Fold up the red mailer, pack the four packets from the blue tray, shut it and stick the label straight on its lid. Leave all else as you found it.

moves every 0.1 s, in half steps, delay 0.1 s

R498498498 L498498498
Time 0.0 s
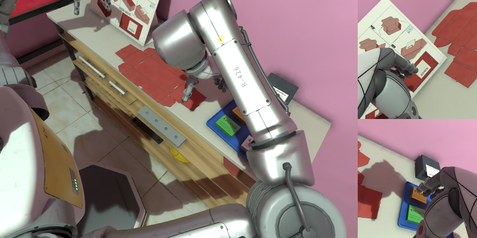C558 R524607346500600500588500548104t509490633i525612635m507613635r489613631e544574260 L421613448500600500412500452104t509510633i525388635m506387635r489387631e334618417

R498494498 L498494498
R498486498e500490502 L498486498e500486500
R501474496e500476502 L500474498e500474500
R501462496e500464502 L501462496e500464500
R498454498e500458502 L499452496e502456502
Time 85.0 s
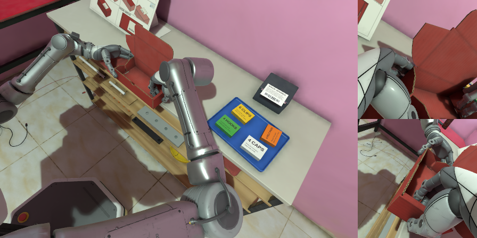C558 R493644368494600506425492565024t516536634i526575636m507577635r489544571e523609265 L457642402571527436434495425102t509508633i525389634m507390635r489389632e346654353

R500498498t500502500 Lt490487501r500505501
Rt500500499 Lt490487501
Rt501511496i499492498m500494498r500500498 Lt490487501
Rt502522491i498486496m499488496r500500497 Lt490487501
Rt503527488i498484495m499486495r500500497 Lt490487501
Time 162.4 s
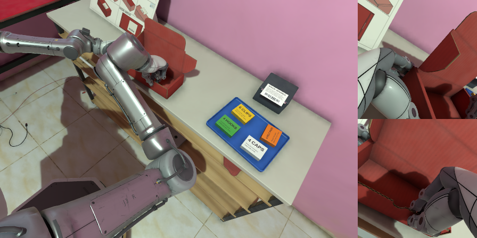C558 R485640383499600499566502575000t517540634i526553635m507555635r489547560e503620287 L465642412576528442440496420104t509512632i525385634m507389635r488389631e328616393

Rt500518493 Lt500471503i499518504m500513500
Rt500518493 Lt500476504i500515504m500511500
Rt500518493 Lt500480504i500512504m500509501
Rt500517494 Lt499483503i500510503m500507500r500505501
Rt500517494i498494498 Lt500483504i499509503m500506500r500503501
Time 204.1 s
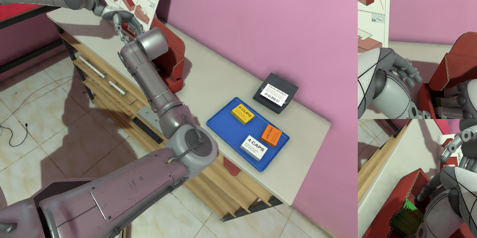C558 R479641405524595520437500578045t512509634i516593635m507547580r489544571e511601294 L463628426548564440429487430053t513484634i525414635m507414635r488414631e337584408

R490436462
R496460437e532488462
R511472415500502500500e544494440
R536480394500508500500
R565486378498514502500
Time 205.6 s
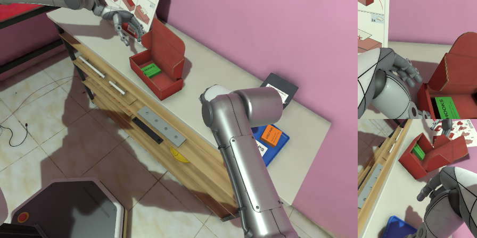C558 R540623337525595519440500580045t512509634i516593635m507547580r489544571e536578222 L463627426548564440429487430053t513484634i525414635m507414635r488414631e337585408

R656494484500478498500
R653496493500476498500
R628496497498480498500
R581498500498486498500
R548498501498490498500
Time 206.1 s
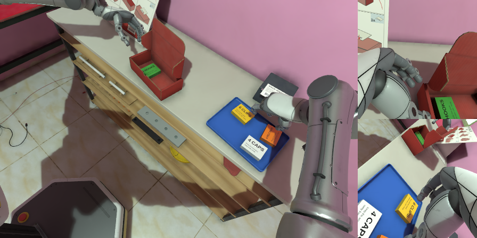C558 R579623334520595524426498567045t512509634i516593635m507547580r489544571e537577236 L463628426547565440429487430053t513484634i525414635m507414635r488414631e337584408

R538498502498492498500
R538498504498494498500
R542498504498494498500
R544498503498492498500
R538498502498492498500
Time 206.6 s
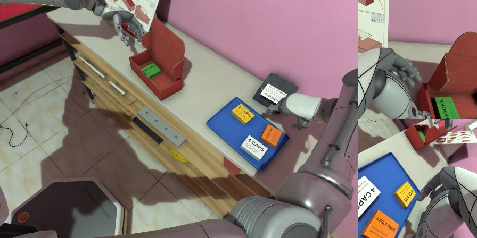C558 R591622335518595525421499562045t512509634i516593635m507547580r489544571e536575253 L463627426547565440429487430053t513484634i525414635m507414635r488414631e337584408

hold
hold
hold
hold
hold
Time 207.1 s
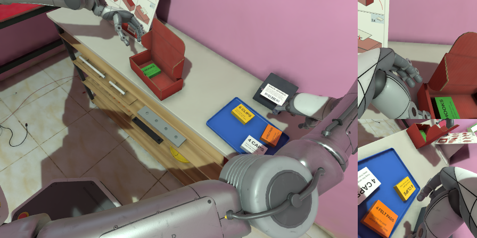C558 R595622335518595525420500559045t512509634i516593635m507547580r489544571e534569267 L463627426548564440429487430053t513484634i525414635m507414635r488414631e337584408

hold
R493498495 L496498497
R489498492 L493496493 B503500500
R484496487500500500500 L487496490 B506499500
R482498485 L486500488 B509498500
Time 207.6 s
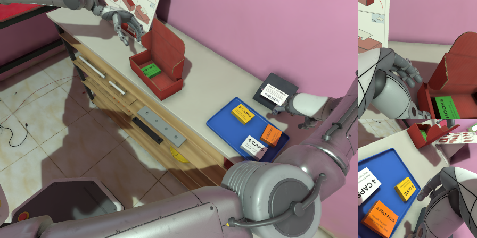C558 R595622335519595525420500559045t512509634i516593635m507547580r489544571e534571265 L463627426548565440429488430053t513484634i525414635m507414635r488414631e336584408

R478500483 L484500483e484492498 B512498500
R477498480 L481498481 B514498500
R475498480 L476498482 B514498500
R475498480 L475500480 B513498500
R477498480 L477498480 B513498500
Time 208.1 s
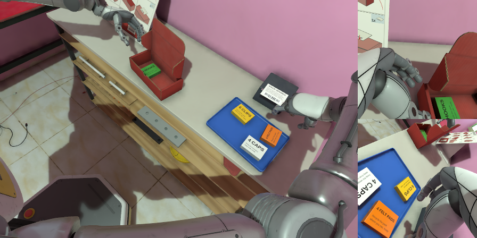C558 R595623335519595525420500559045t512509634i516593635m507547580r489544571e542575254 L463627426548565440430487430053t513484634i525414635m507414635r488414631e336582412

R480496483 L480498483 B512498500
R486498488 L486500488 B509498500
R489500490 L491500491 B506499500
R491496495 L493496493
hold
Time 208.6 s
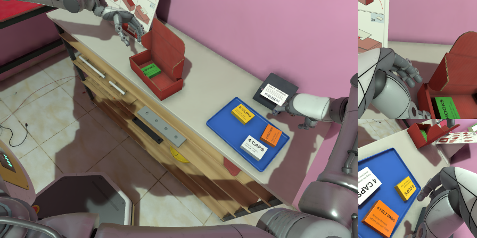C558 R595623335518595525420500559045t512509634i516593635m507547580r489544571e547577249 L463628426547565440429487430053t513484634i525414635m507414635r488414631e335582414

hold
hold
hold
R497536495
R495572491500498500500
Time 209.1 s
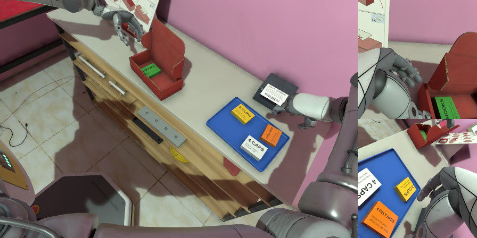C558 R595623335518595525419500559045t512509634i516593635m507547580r489544571e547577249 L463627426547564440429487430053t513484634i525414635m507414635r488414631e335581414

R496580489
R497568491500498500500
R497556493
R497546495
R498534500
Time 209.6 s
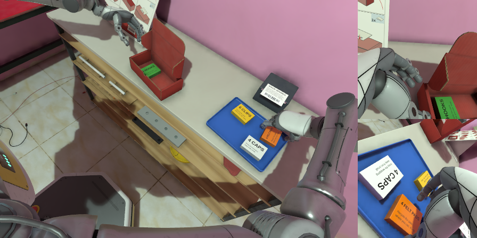C558 R594642333517595525419500558045t512509634i516593635m507547580r489544571e545586249 L463627426547564440429487430053t513484634i525414635m507414635r488414631e335581414

R498528500
R498516498
hold
R498498498 L498498498
hold
Ri500498500
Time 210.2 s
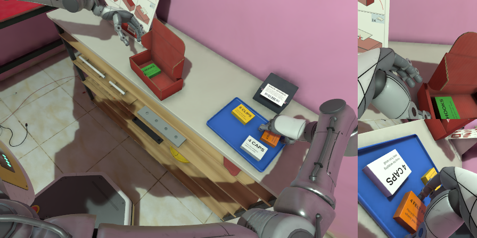C558 R594648333517595525419500558044t512510634i516593635m507547580r489544571e544589251 L463627426548564440429487430053t513484634i525414635m507414635r488414631e335581414

Rt500503500i500494500
hold
Ri500494500
Rt500502500i500495500
Rt500502500i500495500
Ri500495500
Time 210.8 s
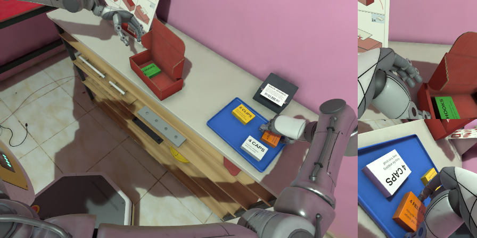C558 R594647333517595525419500558038t512513634i516586635m507547580r489544571e544589251 L463627426548564440429487430053t513484634i525414635m507414635r488414631e335581414

Rt500502500i500495500
Rt500502500i500495500
Rt500498500i501500500
Rt500502500i501496500
Rt500507499i501492499m500500497r500500497
Rt500512499i501488498
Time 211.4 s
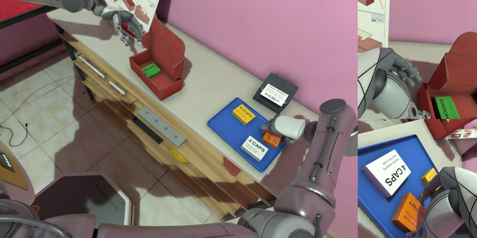C558 R594647333518595525419500558036t512513634i516583635m507547580r489544571e544589251 L463627426548564440429487430053t513484634i525414635m507414635r488414631e335581414

Rt500511499m500500496r500500497
Rt500511499i501488498m500500497r500500497
Rt500511499m500500497r500500497
Rt500512499m500500497r500500497
Rt500512499m500500497r500500497
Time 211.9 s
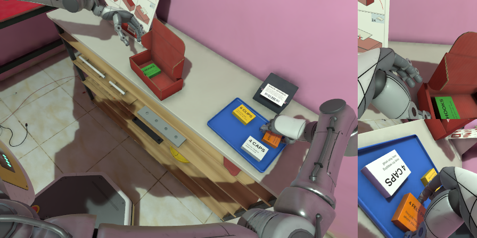C558 R594647333517595525419500558033t513515634i516581635m507547575r489544567e544589251 L463627426548564440429487430053t513484634i525414635m507414635r488414631e335581414

R498496500t500512499m500500497r500501497
R498482500t500511499m500500497r500501497
R496466497t500511499m500500497e505478497
R494452497t500511499m500501497r500501498
R482446499t500512499
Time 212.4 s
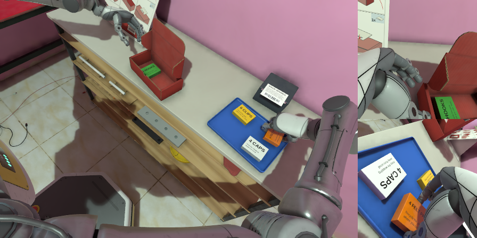C558 R594643333518595525419500558033t513515634i516581635m507547570r489545562e545587249 L463627426547564440429487430053t513484634i525414635m507414635r488414631e335581414

R439452503500504500500t500512499r500501499
R390462505500506500500t500512499r499501499
R357470506502508500500t500511499
R345476509502508500500t500511499
R342482514502508502500t500511499e495488455
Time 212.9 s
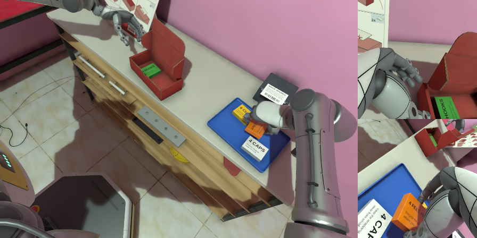C558 R570633335520595524422501562033t513515634i516581635m507548568r489546560e545583233 L463627426548564440429487430053t513484634i525414635m507414635r488414631e335581414

R343486518502508502500t500511499
R343486522502508502500t500511499i502489499
R344486527502508502500t500512499
R345488535500508502500t500511499
R349490546500510502500t500511498
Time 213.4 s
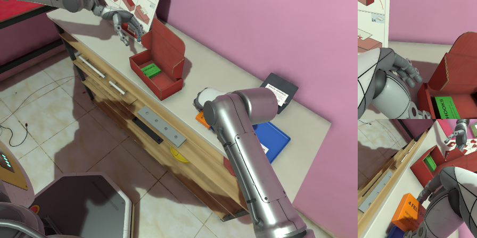C558 R528629341522595522427501569033t513515634i517581635m507548568r488546560e544582226 L463627426547564440429487430053t513484634i525414635m507414635r488414631e335581414

R362492566502510502500t500511499
R374494586502510502500t500511499
R393496605502512502500t500511499
R411500618502512500500t500512499
R439504618502508500500t500512499
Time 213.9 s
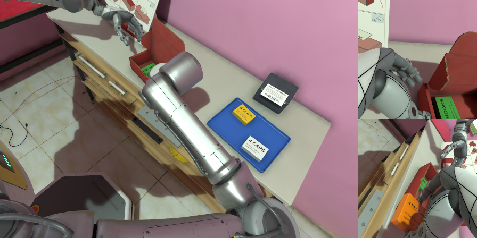C558 R495628363523595519435500576033t513515634i517580635m507548568r488546560e541597256 L463627426547564440429487430053t513484634i525414635m507414635r488414631e335581414

R469506611502504500500t500512499
R497512588t500511499
R514518565t500511499
R518526539t500511499
R515534519t500511499
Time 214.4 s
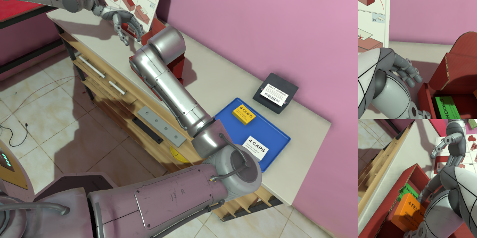C558 R490631388524595519437500578033t513515634i517581635m507548568r488546560e533600282 L463627426548564440429487430053t513484634i525414635m507414635r488414631e335581414

R509546505t500511499
R504554499t500511499
R503550496t500511499
R503542496t500511499
R500528498t500511499
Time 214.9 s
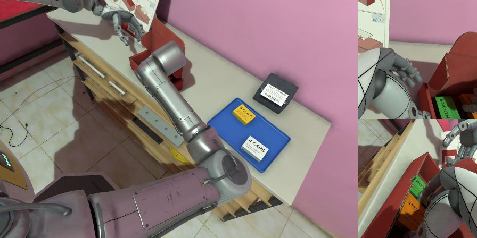C558 R491644390524595519437500578033t513515634i517581635m507548568r488546560e530607282 L463627426548564440429487430053t513484634i525414635m507414635r488414631e335581414

R500518498t500511499
Rt500511499
R501500496t500511499
Rt501511499
Rt501511499
Rt501511499
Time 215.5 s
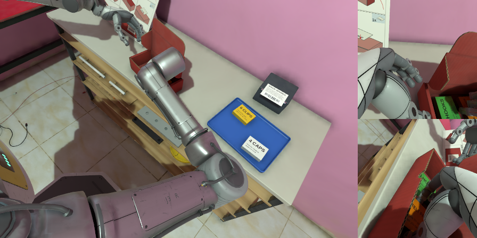C558 R491648390524595520437500578033t513515634i517581635m507548568r488546560e529609281 L463627426548564440429487430053t513484634i525414635m507414635r488414631e335581414

Rt501511499
Rt500506499i500494499
Rt500499500i500499500
Ri500501500
hold
Rt500501500i500502500
Rt500499500
Rt499496500i500506500m500500501r500500501
Rt499494500i500511500m500499506r500498505
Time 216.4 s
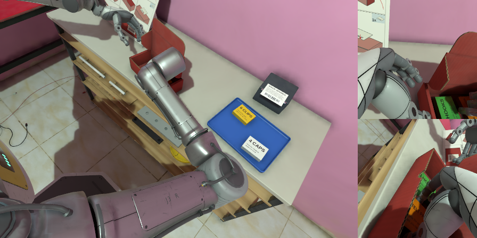C558 R492648390524595519437500578037t512512634i517583636m507548568r488546560e529609281 L463627426548564440429487430053t513484634i525414635m507414635r488414631e335581414

Rt499496500i500512500r501499506
Rt500499500i500505500m500500507r501499506
Rt501502500i500499500m500500506r501499506
Rm500500505r500499505
R500492498m500500504
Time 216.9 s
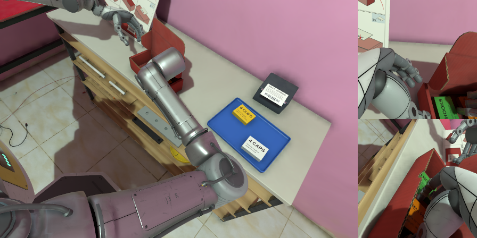C558 R491648390524595519437500578044t512509634i517592636m507547577r490544569e529609281 L463627426548564440429487430053t513484634i525414635m507414635r488414631e335581414

R498482498t500501500m500500502
R499458496
R499424496
R495416483
R490436460
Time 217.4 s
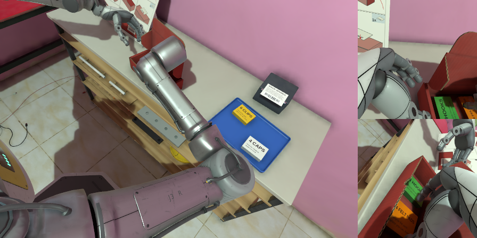C558 R491636389524595520437500578043t512510634i517591636m507547580r489544571e531605282 L463627426548564440429487430053t513484634i525414635m507414635r488414631e335581414

R496458437
R509470416500502500500
R532478398500510500500
R559482380498520500500
R579484381498530502500
